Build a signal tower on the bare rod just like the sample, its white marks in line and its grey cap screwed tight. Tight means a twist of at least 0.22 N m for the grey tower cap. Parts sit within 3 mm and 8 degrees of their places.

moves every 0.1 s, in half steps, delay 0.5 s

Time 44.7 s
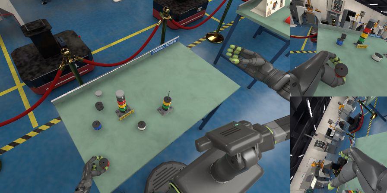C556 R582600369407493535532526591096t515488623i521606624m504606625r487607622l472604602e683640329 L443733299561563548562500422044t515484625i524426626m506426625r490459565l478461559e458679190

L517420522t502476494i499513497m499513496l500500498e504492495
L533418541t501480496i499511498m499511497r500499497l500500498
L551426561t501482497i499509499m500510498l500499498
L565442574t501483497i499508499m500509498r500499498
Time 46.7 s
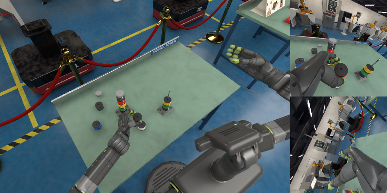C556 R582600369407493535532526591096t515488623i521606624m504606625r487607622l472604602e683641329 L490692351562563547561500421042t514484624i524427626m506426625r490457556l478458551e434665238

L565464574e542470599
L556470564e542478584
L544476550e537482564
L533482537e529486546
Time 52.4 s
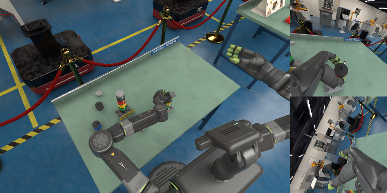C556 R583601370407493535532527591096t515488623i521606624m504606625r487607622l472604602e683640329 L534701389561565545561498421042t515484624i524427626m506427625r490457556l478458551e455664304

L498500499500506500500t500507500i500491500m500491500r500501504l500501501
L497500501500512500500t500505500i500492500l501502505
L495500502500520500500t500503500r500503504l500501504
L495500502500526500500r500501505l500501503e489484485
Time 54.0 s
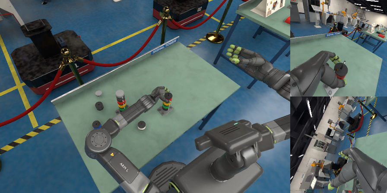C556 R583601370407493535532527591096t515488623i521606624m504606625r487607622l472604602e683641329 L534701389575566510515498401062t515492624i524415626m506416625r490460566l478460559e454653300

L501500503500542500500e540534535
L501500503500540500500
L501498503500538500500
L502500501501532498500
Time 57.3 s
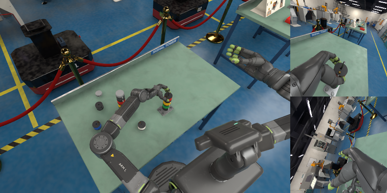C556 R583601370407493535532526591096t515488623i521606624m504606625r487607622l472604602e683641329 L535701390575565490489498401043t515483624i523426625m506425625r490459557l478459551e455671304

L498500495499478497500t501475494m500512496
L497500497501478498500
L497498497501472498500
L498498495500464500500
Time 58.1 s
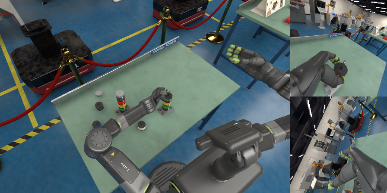C556 R582601370407493535532527591096t515488623i521606624m504606625r487607622l472604602e683640329 L535701389573565521529498404042t515482624i523426625m506425625r490457556l478458551e454653299

L499498493503458499500e527508530
L499498493500458500500
L499498493500458500500e540516540
L499500493500456500500e543540543
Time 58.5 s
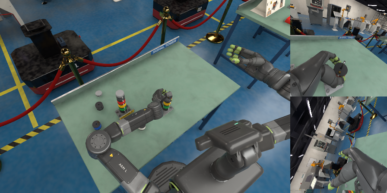C556 R583600370407493535532527591096t515488623i521606624m504606625r487607622l472604602e683640329 L535701389566566537551498414042t515483624i523426625m506425625r490457556l478458551e453659301

L499500493500458500500e546556542
L499500493500458500500
L499500493500460500500
L500500494500460500500
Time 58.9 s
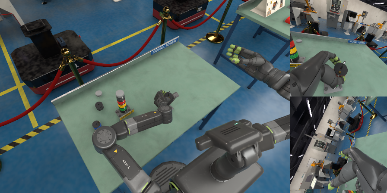C556 R583601370407493535532527591096t515488623i521606624m504606625r487607622l472604602e683640329 L535700388553565555573499431042t515483624i523426625m506425625r490457556l478458551e458661306

L498500495498466499500
L498500495498472499500
L497502497500482500500
L495508496500488500500
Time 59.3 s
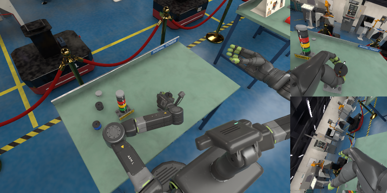C556 R583601370407493535532527591096t515488623i521606624m504606625r487607622l472604602e683640328 L535701388536565567589499454042t515483624i523426625m506426625r490457556l478458551e466669314

L495510496
hold
Lt499474494i500510498m500511497
hold
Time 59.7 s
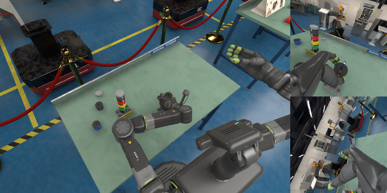C556 R583601370407493535532527591096t515488623i521606624m504606625r487607622l472604602e683640328 L535701388522565573596498473042t516483624i523426625m506426625r490457556l478458551e475671320

hold
hold
L494504498t499475494i498509498
L494506498
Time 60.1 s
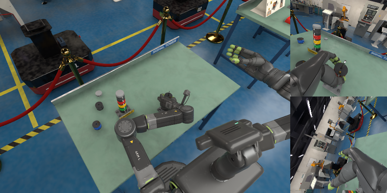C556 R583601370407493535532527591096t515488623i521606624m504606625r487607622l472604602e683640328 L535702388519564574597498477042t516483624i524426625m506426625r490457556l478458551e477672321

hold
hold
hold
L498498499500500500500
hold
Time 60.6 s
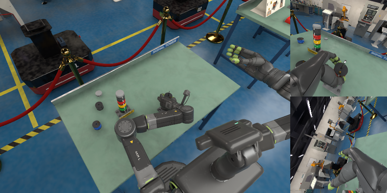C556 R583601370407493535532527591096t515488623i521606624m504606625r487607622l472604602e683640328 L535702388519564574597498477042t515483624i524426625m507426625r490457556l478458551e477672321

hold
L496500499
L498498499500500500500
hold
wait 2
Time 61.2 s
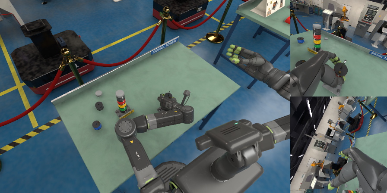C556 R583601370407493535532527591096t515488623i521606624m504606625r487607622l472604602e683640328 L535702388519564574597498477042t515483624i524426625m507425625r490457556l478458551e478672321

L495502496t501479496i500508499m499510498
L493504495499502502500t500491499i500503500m500504500
Lt500501500i500499500m501500500
Lt499501500m500499500
Lt499501500i499498500m500498500
L496498499t499501500i500498500m500497500
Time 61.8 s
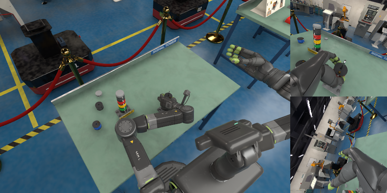C556 R583601370407493535532527591096t515488623i521606624m504606625r487607622l472604602e683640329 L535702388519564575597498477042t514483624i524426625m506425625r490457556l478458551e478672321

L496482494t499503500i500495500m500495500r500500501
L494462487t499508499i500490500m500490500r500503503l500501504
L492438477501502498500t500508499m500492500r500502506l500501503
L485422472501504498500t501504500r500501504l501502506e479458487
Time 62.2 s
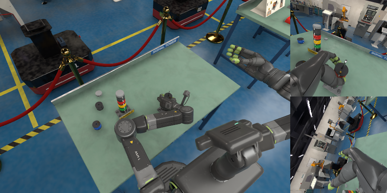C556 R583601370407493535532526591096t515488623i521606624m504606625r487607622l472604602e683640329 L535703388518564574597499477047t515486625i524425625m507424625r490457556l478458551e477672321

L470406468500506500500r500500503l501501504e464448477
L453398466502508501500t501499500r500500502l500500503e451446465
L433406469502510501500t500499500r500500502l500500502e432458449
L413416476503512499500r500500502e422466432
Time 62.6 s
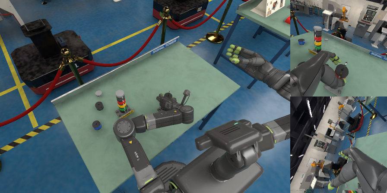C556 R583601370407493535532527591096t515488623i521606624m504606625r487607622l472604602e683640329 L534698386519565574597499477060t514491624i524417626m507416625r490459558l478459553e477671321

L394436485503512499500r500500502e411486417
L381454491503512499500r500500502e409504405
L376478498503512499500r500500502e414518398
L372488502503512499500
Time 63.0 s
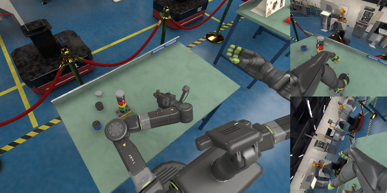C556 R583601370407493535532527591096t515488623i521606624m504606625r487607622l472604602e683640329 L528681380522564574596499472065t515493624i524414625m507414625r490460563l478460558e470663316

L373496505503512499500
L370498506503514499500
L370498506504514500500e457528403
L368500507505514498500e467520409
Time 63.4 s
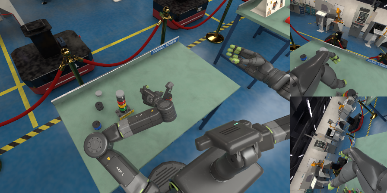C556 R583601370407493535532526591096t515488623i521606624m504606625r487607622l472604602e683640329 L508669377528563573594499465064t515493624i524414625m507414625r490460565l478461559e454659301

L370500506505512498500
L370500506503512497500
L370500506503514499500
L370500508503514499500
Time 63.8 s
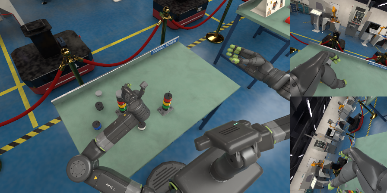C556 R583600370407493535532526591096t515488623i521606624m504606625r487607622l472604602e683641329 L482669379536561570590499455064t515493624i524414625m507414625r490460566l478461559e439666277

L372506507504514500500
L374514508504512500500
L377530506504512500500
L383546507503512499500
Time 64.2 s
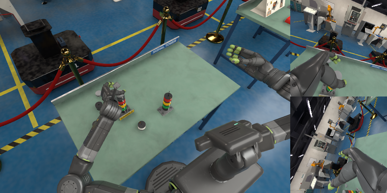C556 R583600370407493535532526591096t515488623i521606624m504606625r487607622l472604602e683641329 L460669380542559569586499449064t515493624i524414625m507414625r490460566l478461559e435669266

L396568506503514499500
L413584506503514499500e507536520
L431602505503512499500
L449614503503510499500
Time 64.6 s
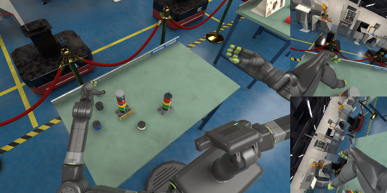C556 R582600370407493535532526591096t515488623i521606624m504606625r487607622l472604602e683641329 L436670381549557566581499441064t515493624i524414625m507414625r490460566l478461559e434672261

L469618503503510499500
L484616502502510501500
L494604500502508501500
L498592499502506501500
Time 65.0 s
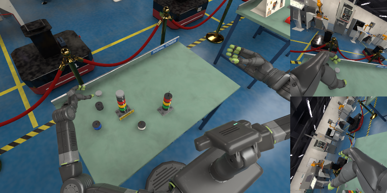C556 R582601370407493535532526591096t515488623i521606624m504606625r487607622l472604602e683641329 L418684382556556562575499434064t515493624i524414625m507414625r490460566l478461559e435678264

L500568500503504499500
L500550500500504500500
L500528500500502500500
hold
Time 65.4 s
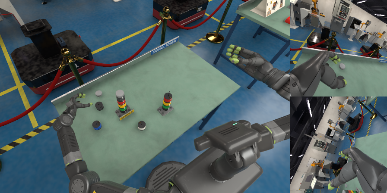C556 R582600370407493535532526591096t515488623i521606624m504606625r487607622l472604602e683641329 L412706383560554559570500429064t515493624i524414625m507414625r490460566l478461559e438688269

hold
hold
hold
hold
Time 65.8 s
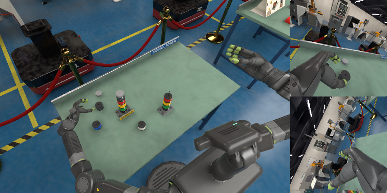C556 R582600370407493535532526591096t515488623i521606624m504606625r487607622l472604602e683641329 L412719382562554557568500426064t515493624i524414625m507414625r490460566l478461559e441696272

hold
L502496501
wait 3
L507510505
L516522513
L529538520e509514510
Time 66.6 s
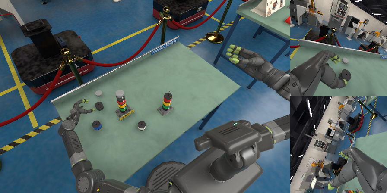C556 R582600370407493535532526591096t515488623i521606624m504606625r487607622l472604602e683641329 L412719382562554557568500426064t515493624i524414625m507414625r490460566l478461559e441696272

L532544523e511516511
L533546526
L530542527
L522534520
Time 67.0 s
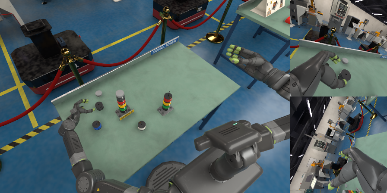C556 R582600370407493535532526591096t515488623i521606624m504606625r487607622l472604602e683641329 L413720383562554557568500427064t515493624i524414625m507414625r490460566l478461559e441697272

L516526515501498498500
L508514507
hold
hold
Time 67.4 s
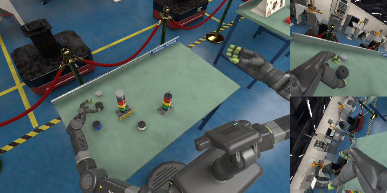C556 R582601370407493535532526591096t515488623i521606624m504606625r487607622l472604602e683641329 L419729388562554557568500426064t515493624i524414625m507414625r490460566l478461559e444700274

hold
Lt500494500i500505500m499506500
Lt500488500i500511500m499511500
Lt500488500i500512500m500512500
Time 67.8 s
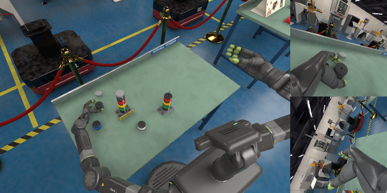C556 R582601370407493535532526591096t515488623i521606624m504606625r487607622l472604602e683641329 L421733390562553558568500427064t515493624i524414625m507414625r490460566l478461559e446703277

Lt500497500i500501500m500502500
Lt501486498i499506499m500505498r500500498l501500499
Lt502470492i499513497m500512495r500500497l501500497
Lt504462488i498520496m499518494r500500497
Lr500500497l500500497
L500488500t504461487i498522495m499521494r500500497
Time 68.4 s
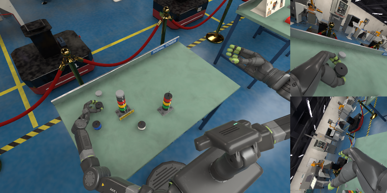C556 R582601370407493535532526591096t515488623i521606624m504606625r487607622l472604602e683641329 L421733390562553558568500427046t515484624i524423626m506423626r490460566l478461559e446703277

L500470500t503463487i499521495m500520494r500500497l500499498
L501444498t503466489i499519496m500518495r500500497l501499498
L504424495t502472492i500514497m500514496l501499498
L509406489500496500500t502477494i500512498m499511497r500499497l500499498
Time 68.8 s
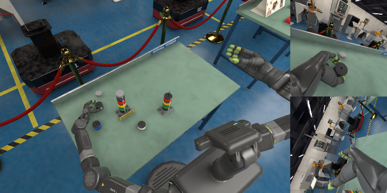C556 R582601370407493535532526591096t515488623i521606624m504606625r487607622l472604602e683641329 L421733390562553558568500427042t515481624i523423625m506424624r490460563l479461557e446703277

L519394480500494500500t502479495i500510498e464444449
L533388466500490500500m499510498l500499498
L547394452500490500500t502478495m499511498r500499499l500499499
L561408440500490500500t502477495i499511498
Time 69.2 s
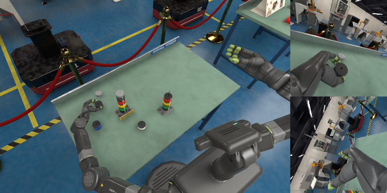C556 R582601370407493535532526591096t515488623i521606624m504606625r487607622l472604602e683641329 L422729391562553558568500427042t515481624i523425625m507425625r490460560l479460554e445701276

L568418433500490500500t502475494i499513498m500513497r499499499
L576428429501490498500t502474494r499499499
L581436427501488498500m500513496
L589440434501488498500r500499500
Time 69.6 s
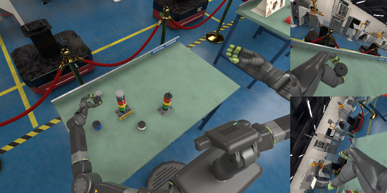C556 R582601370407493535532526591096t515488623i521606624m504606625r487607622l472604602e683641329 L425710387560553560571500430043t515482624i524424625m506424625r490459557l479459552e438691267

L599444443500488500500
L609450460498488499500
L616458475498488499500
L621466495498488499500e497494557
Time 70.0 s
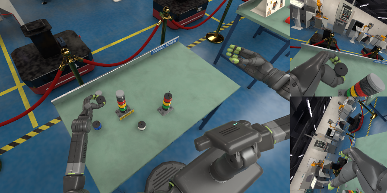C556 R582600370407493535532526591096t515488623i521606624m504606625r487607622l472604602e683641329 L437694375554554565576501435042t515482624i524425625m507424625r490458556l478458551e434682250

L624474509500488500500t502475494i499511498m499512497e501496589
L624482524500488500500e507498617
L622486534501488498500e516498636
L619492541501488498500e534496652
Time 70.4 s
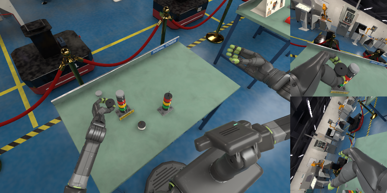C556 R582600369407493535532526591096t515488623i521606624m504606625r487607622l472604602e683641329 L455683363549553569582501442042t515482624i524425625m507425625r490457556l478458551e434678242

L619496546500490500500e548494655
L615498546500490500500e564490651
L612500547498490499500e574486642
L603500544498490499500e576486621
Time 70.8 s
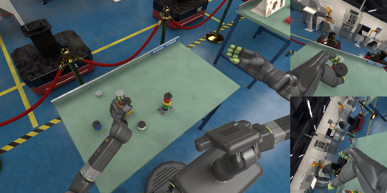C556 R582600369407493535532526591096t515488623i521606624m504606625r487607622l472604602e683641329 L478678364542553573586501449042t515482624i524425625m506425625r490457556l478458551e434678256

L590500538500492500500e576486600
L572498529500494500500
L554500522500496500500
L533498513
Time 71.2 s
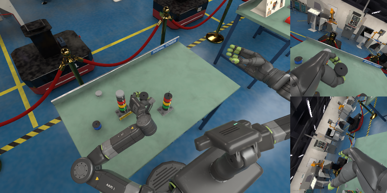C556 R583601370407493535532527591096t515488623i521606624m504606625r487607622l472604602e683641329 L500677372537553576590501456042t515482624i524425625m506425625r490457556l478458551e442676285

hold
hold
hold
hold
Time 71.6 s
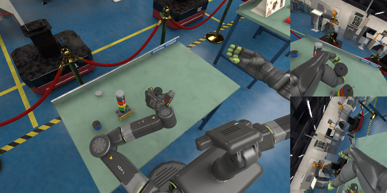C556 R583601370407493535532527591096t515488623i521606624m504606625r487607622l472604602e683640329 L519677380533553578592500461042t515482624i524425625m506425625r490457556l478458551e456674305

hold
L497500501
hold
hold
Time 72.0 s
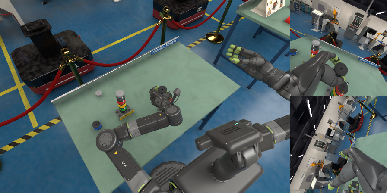C556 R583601370407493535532527591096t515488623i521606624m504606625r487607622l472604602e683640329 L523677382532553578592500462042t515482624i524425625m506425625r490457556l478458551e461674309

hold
L513500505
L529500514496500499500
L546502521494500500500e543490537
L550504525494500500500t503475494i498512498e549488539
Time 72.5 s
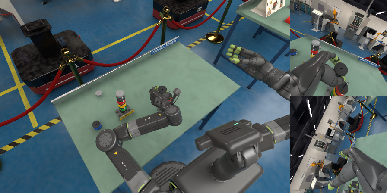C556 R583601370407493535532527591096t515488623i521606624m504606625r487607622l472604602e683640329 L523677382532553578592500462042t515482624i524425625m506425625r490457556l478458551e461674309

L546506521496500500500e545492533
L533504515496500499500e534496522
L517502507
hold
hold
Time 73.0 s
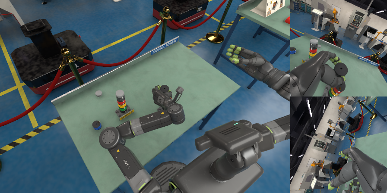C556 R583601370407493535532526591096t515488623i521606624m504606625r487607622l472604602e683640329 L528678384533555577592499462042t515482624i524425625m506425625r490457556l478458551e465673313

hold
hold
L498500499
L497504501
